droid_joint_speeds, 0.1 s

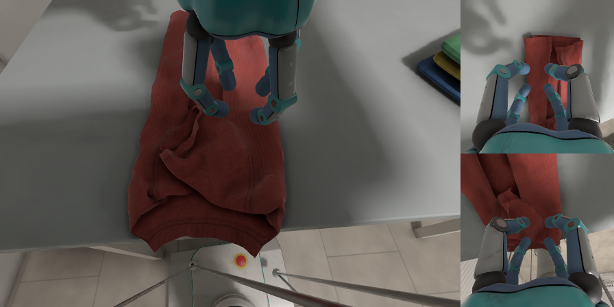R joints 91 28 -94 119 -97 71 86, 288 -41 90, -1 -1 -100, -91 -42 1, 35, tips 0 -24 123, 24 0 123, 0 24 123, -24 0 123. L joints 70 36 -67 89 -109 65 16, 536 59 113, 25 -33 -91, 58 -70 42, 34, tips 0 24 123, 24 0 123, 0 -24 123, -24 0 123. Torso joints 460. Base. Head -8 60. Camera 143 -9 236, 49 -7 -87, -14 -99 0

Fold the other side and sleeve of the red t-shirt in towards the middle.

[-0.13, -0.18, -0.10, -0.20, -0.15, -0.04, 0.10, 0.73, 0.000, 0.000, 0.000, 0.000, 0.000, 0.000, 0.000, 0.000, 0.000, 0.000, 0.000, 0.000, 0.07, -0.11, -0.04, -0.19, 0.05, 0.10, -0.06, 0.73, 0.000, 0.000, 0.000, 0.000, 0.000, 0.000, 0.000, 0.000, 0.000, 0.000, 0.000, 0.000, 0.000, 0.000, 0.000, 0.00, 0.00, 0.00]
